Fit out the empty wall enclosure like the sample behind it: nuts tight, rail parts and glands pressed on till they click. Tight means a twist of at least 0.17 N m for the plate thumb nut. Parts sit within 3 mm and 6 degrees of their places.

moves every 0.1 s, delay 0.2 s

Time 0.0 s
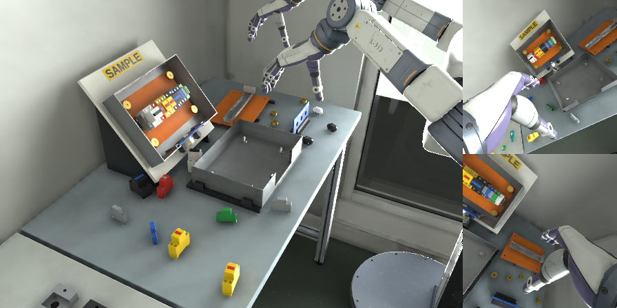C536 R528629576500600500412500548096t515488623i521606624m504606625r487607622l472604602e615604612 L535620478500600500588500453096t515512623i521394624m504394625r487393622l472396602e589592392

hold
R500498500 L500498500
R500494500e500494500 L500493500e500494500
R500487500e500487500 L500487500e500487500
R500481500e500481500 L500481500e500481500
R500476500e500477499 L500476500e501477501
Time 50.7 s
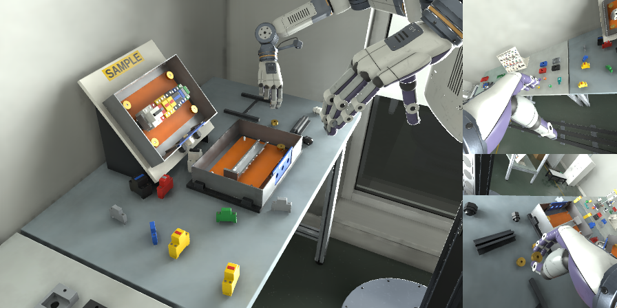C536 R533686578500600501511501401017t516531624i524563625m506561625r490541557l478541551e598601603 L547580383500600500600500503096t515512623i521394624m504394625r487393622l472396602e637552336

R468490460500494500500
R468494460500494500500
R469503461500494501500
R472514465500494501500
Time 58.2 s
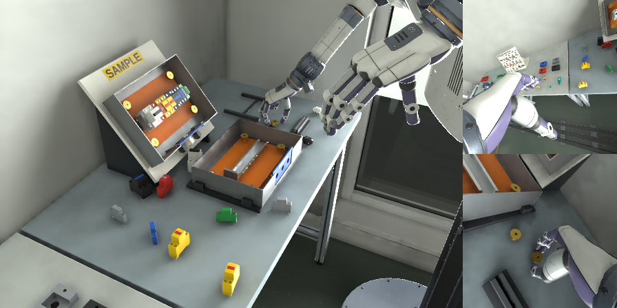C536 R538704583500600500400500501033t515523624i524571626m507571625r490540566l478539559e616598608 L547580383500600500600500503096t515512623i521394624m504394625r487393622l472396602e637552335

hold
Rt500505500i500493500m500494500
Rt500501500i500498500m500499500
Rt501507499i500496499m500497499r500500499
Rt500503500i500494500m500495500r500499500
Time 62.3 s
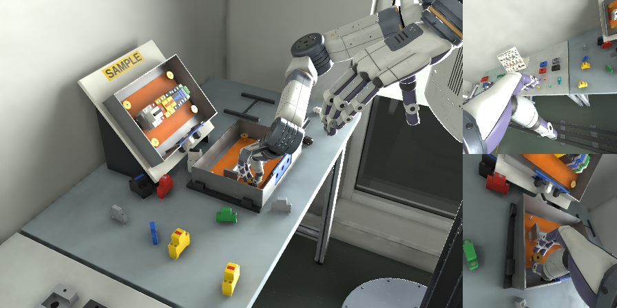C536 R514694489501600500444500583017t515530624i524561625m507562625r490543556l478542551e557628544 L547580383500600500600500503096t515512623i521394624m504394625r487393622l472396602e637552335

R500506500
R500506500
R500506500
R500504500
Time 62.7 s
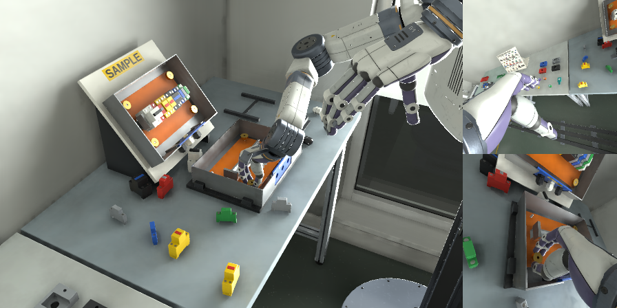C536 R514696490500600499443501582017t515530624i524561625m507562625r490543556l478542551e557629544 L547580383500600500600500503096t515512623i521394624m504394625r487393622l472396602e637552335

hold
Rt502513496
Rt502515496i499493498m499494498
Rt502514496
Rt501506498i499497499m500497499
Rt500499500i500501500m501501500
Rt500497500i500503500m501503500
Rt500496500i500505500m500505500
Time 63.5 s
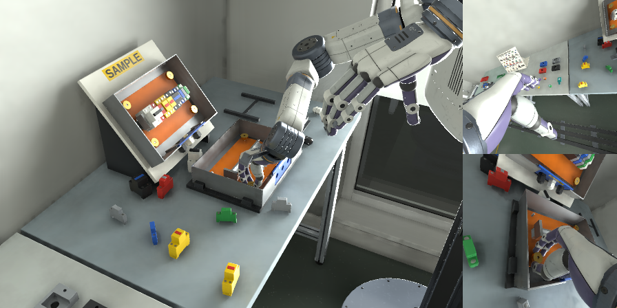C536 R514698490500600499443501582017t515530624i524561625m506562625r490543556l478542551e557629544 L547580383500600500600500503096t515512623i521394624m504394625r487393622l472396602e637552335

Rt500494500i500509500m500507500r500499502l500499501
Rt500496500i499507500r500498506l501498505
Rt500499500i500506500r500499504l501499504
R499499500i500505500l501499506
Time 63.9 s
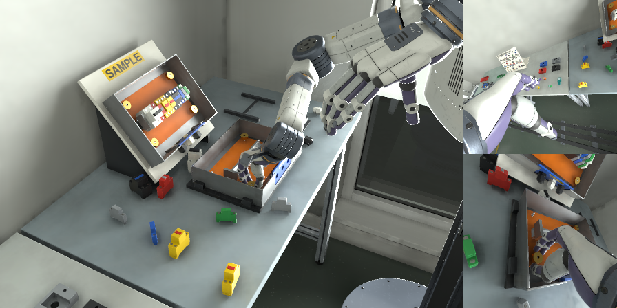C536 R514698490501600499443501582027t515525624i524565625m506567625r490543556l478541551e557630544 L547580383500600500600500503096t515512623i521394624m504394625r487393622l472396602e637552335

R499486500m500501501r500498504
R499467500l500499504
R499454500i500502501l500500502e491479507
R500453500i500499501r500500502e489474506
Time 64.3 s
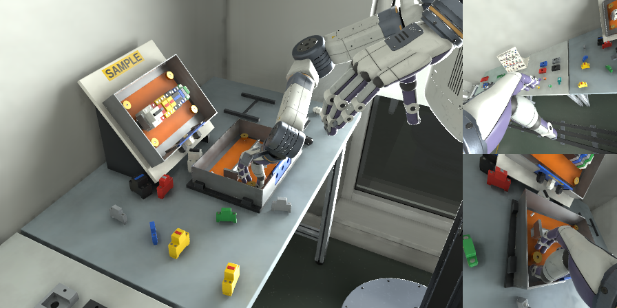C536 R514694490500600499444501583033t515524624i524572625m507571625r490540563l479539558e556627545 L547580383500600500600500503096t515512623i521394624m504394625r487393622l472396602e637552335

R500466500i500498500e492480504
R500486500r500501501e496490501
hold
hold
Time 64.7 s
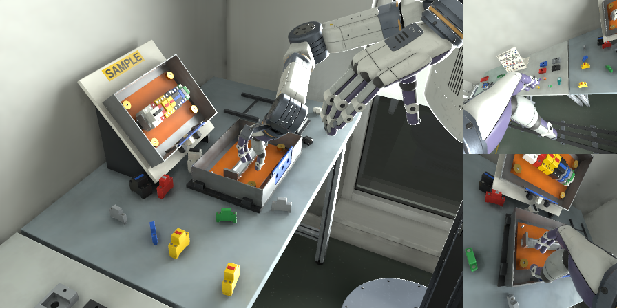C536 R514678490500600499443501582033t515524624i524572626m507571626r490539565l478539560e554620547 L547580383500600500600500503096t515512623i521394624m504394625r487393622l472396602e637552335

hold
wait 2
R501501499
hold
hold
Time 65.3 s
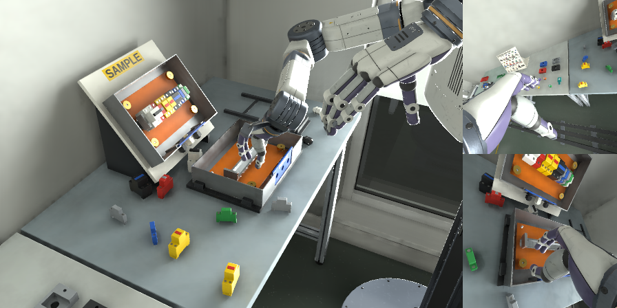C536 R514678490500600499443501582032t515524624i524571625m507571626r490540566l478539560e553619547 L547580383500600500600500503096t515512623i521394624m504394625r487393622l472396602e637552335

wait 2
Rt500494502i499507502m499494497
Rt500483502i497519502m498479482
Rt500474501i495525500m499475465
Rt501473498i495526497m501482457
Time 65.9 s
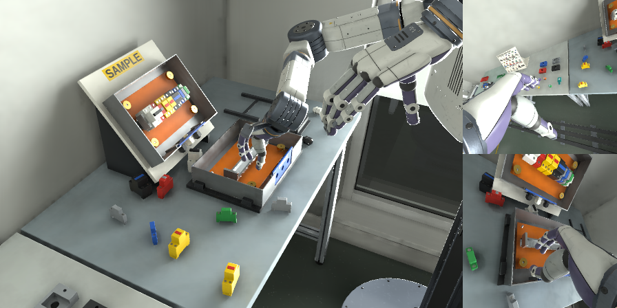C536 R514678489500600499443501582039t515516626i522580627m505561619r490540566l478539560e553619547 L547580383500600500600500503096t515512623i521394624m504394625r487393622l472396602e637552335

Rt501481496i495516496m501493473
Rm501500487
Rt500496499m500500495
Rm500501497
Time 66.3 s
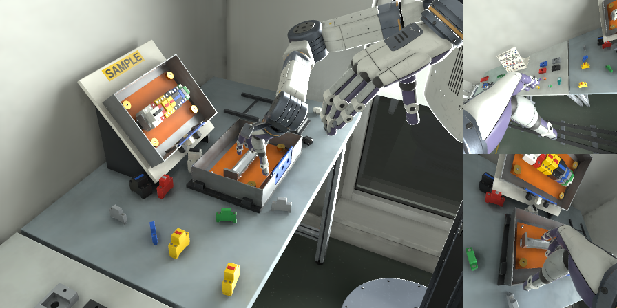C536 R514678489500600499443501582069t516490624i517605624m506543578r490540566l478539560e553619547 L547580383500600500600500503096t515512623i521394624m504394625r487393622l472396602e637552335

hold
Rt500503501i500498501
R503500514t499512502i499481502e501492513
R509501535500499500500i499482502e506485534
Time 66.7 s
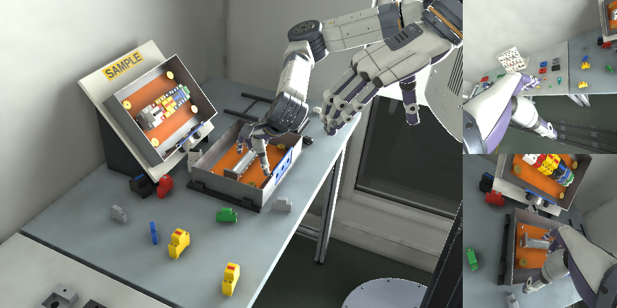C536 R514678489500600499443501582072t515488623i516605623m506544574r490540566l478539560e553619547 L547580383500600500600500503096t515512623i521394624m504394625r487393622l472396602e637552335

R513502551500498500500t500512500i500487500e514486549
R514503555500497500500t500509500i500490500e521490553
R514503555500497500500t500509500i500489500e525491550
R513502553500498500500t500511500i500488500e528490548
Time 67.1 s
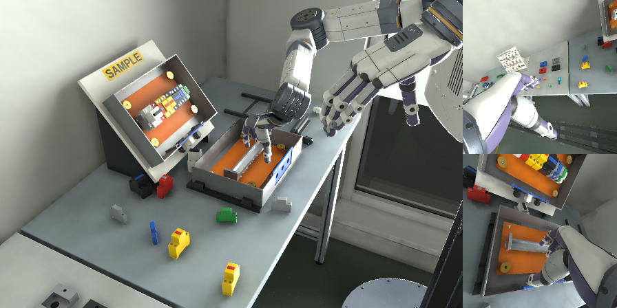C536 R518678505500600500442500581048t515502625i515586625m506544574r490540566l478539560e556615559 L547580383500600500600500503096t515512623i521394624m504394625r487393622l472396602e637552335

R513502553500498500500t500510500i500495500e531489545
R514503553500498500500t500509500i500494500e534487543
R514503554500497500500t500509500e539489541
R514503554500497499500t500500499i500496499e543490539
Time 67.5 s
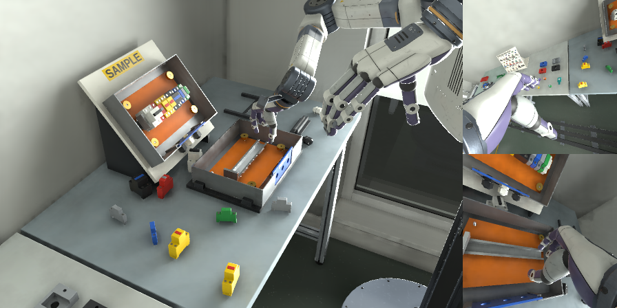C536 R524679527500600499439500579030t515514625i515575626m506544574r490540566l478539560e568611579 L547580383500600500600500503096t515512623i521394624m504394625r487393622l472396602e637552335

R513504554501498499500t501506498i501490498m500500498r500500499l501500499
R513506554501498500500t500503499i500497499m500499500r500500501l501500500
R513516548500497500500t501509499i501493499m500500498r500500499l500500499
R511529541t500501501i499505501m500500501r500500501l500500501
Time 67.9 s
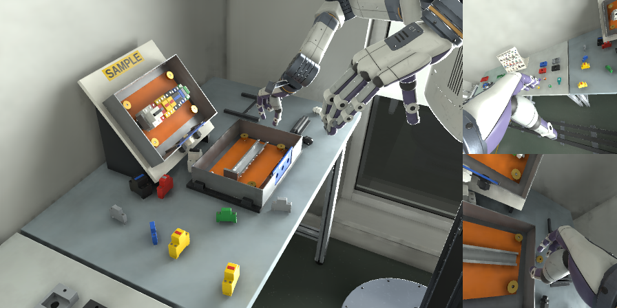C536 R530682553501600500436500577018t515522623i516566624m506543573r490540565l479539559e590605599 L547580383500600500600500503096t515512623i521394624m504394625r487393622l472396602e637552335

R507538528500498500500t500502500i500499500m500501500r500500499l500500499
R502539513t499498501i499505501m500500502r500500501l500500501
R500530502500499500500m500500501
R500514499e494502497
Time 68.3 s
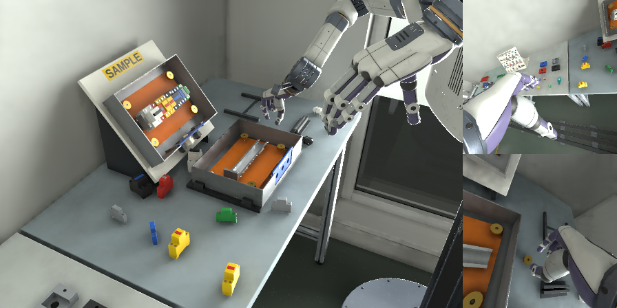C536 R534696565501600500433501574016t515525624i516567625m506544574r490540565l479539559e598606602 L547580383500600500600500503096t515512623i521394624m504394625r487393622l472396602e637552335

Rt500499500e497499499
hold
hold
R500505501501500501500
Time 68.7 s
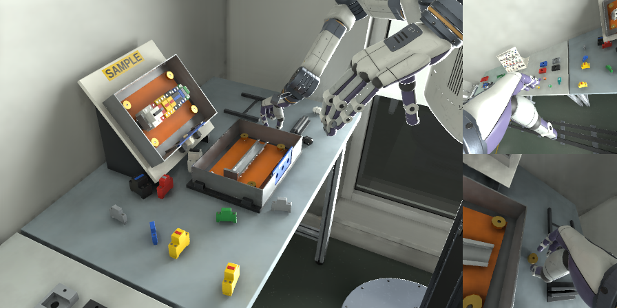C536 R534699565501600500433501574019t515523624i515570625m506544574r490540566l479539560e596607601 L547580383500600500600500503096t515512623i521394624m504394625r487393622l472396602e637552335

R499512501
R499514500
R500510500
R500505499
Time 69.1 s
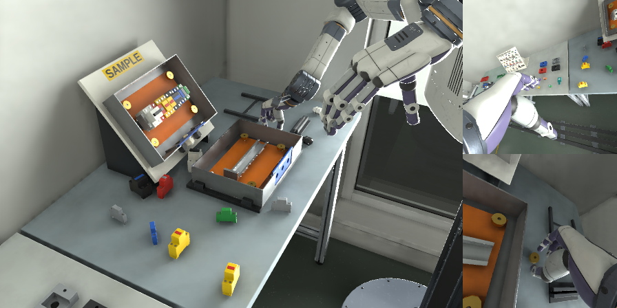C536 R534702565500600501433500574020t515523624i515570625m506544574r490540566l479539560e596609600 L547580383500600500600500503096t515512623i521394624m504394625r487393622l472396602e637552336

R500502500
hold
hold
Rt500502500i500499500
Rt500509500i500492500
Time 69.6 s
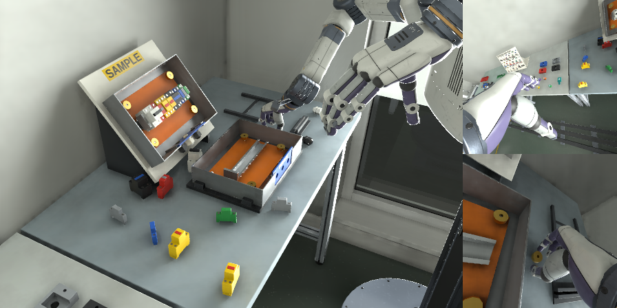C536 R534704565500600501433500574020t515523624i515570625m506544574r490540566l479539560e595610600 L547580383500600500600500503096t515512623i521394624m504394625r487393622l472396602e637552336

Rt500506499i500494499m500500499r500500499l500500499
Rt500504500i500495500m500500499r499500500
Ri500497499
Rt501509498i501491498m500500499r500500499l501500499
Rt501515496i502485496m500500497r501500497l501500497
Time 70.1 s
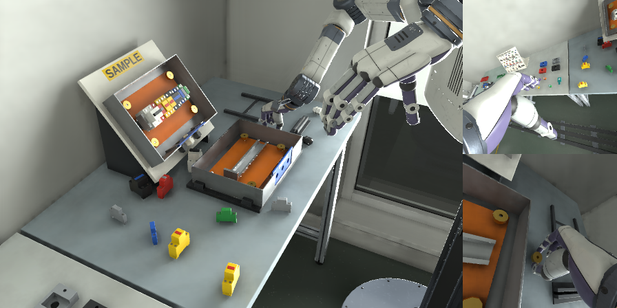C536 R534704565500600501433500574012t515528624i515565625m506544574r490540566l478539559e595610600 L547580383500600500600500503096t515512623i521394624m504394625r487393622l472396602e637552336

Rt502517495i503484495m500500497
Rt502517495i503484495m500500497r500500497l501500497
R500488500500497500500i502484495m500500497r500500497
R500470500500492500500m500500497r500500497l500501498
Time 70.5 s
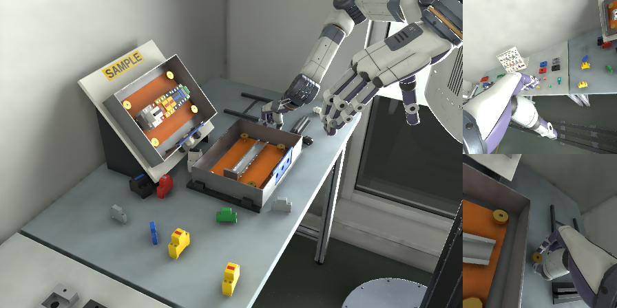C536 R534704565500600501433500574009t514530624i516563625m506544571r490540563l479539557e595610600 L547580383500600500600500503096t515512623i521394624m504394625r487393622l472396602e637552336

R497456496500488500500t503517495m500500497r500500497l500500498
R493452490500486500500
R485460480500485500500m500500497r500501497l500501498e499485502
R476474469500485500500
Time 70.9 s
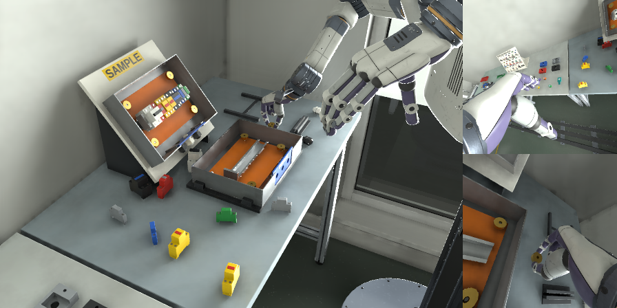C536 R533691564500600501424500565009t514530624i515563625m506544567r491540559l479540554e601603604 L547580383500600500600500503096t515512623i521394624m504394625r487393622l472396602e637552335

R470489461500484500500
R468501458499484499500m500501498r499501499l500501499
R467506458499485500500
R468507458500485500500
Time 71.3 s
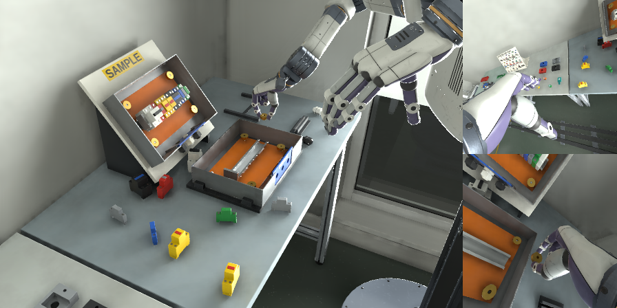C536 R524682553500600501413499549009t515530624i515563625m507544564r491541557l479541552e594602601 L547580383500600500600500503096t515512623i521394624m504394625r487393622l472396602e637552335

R469507458500485500500r500502499e466507475
R468507458500485500500e468505474
R468508458500484501500e470506472
R468508458499484501500e472506471
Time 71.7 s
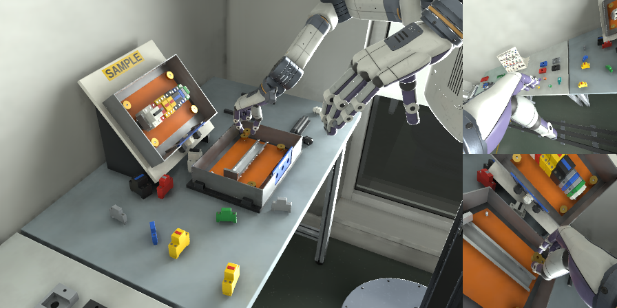C536 R510685535501600501404501528009t515530624i515563625m507545563r490542556l478542551e580606592 L547580383500600500600500503096t515512623i521394624m504394625r487393622l472396602e637552336

R469508458499485500500
R469508459500485500500
R472511463500486501500
R477514470500488501500
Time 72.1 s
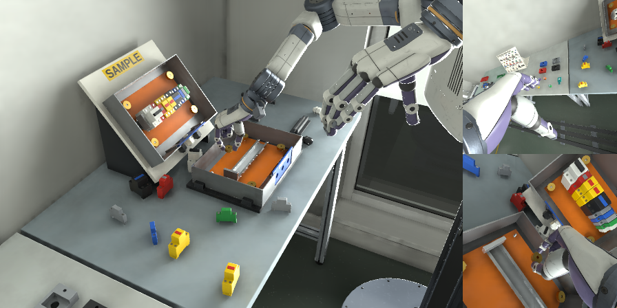C536 R497688517501600500400501506009t515530624i515563625m507545563r490543556l478542551e567609579 L547580383500600500600500503096t515512623i521394624m504394625r487393622l472396602e637552336

R487513481500492500500
R495506493500496500500
hold
hold
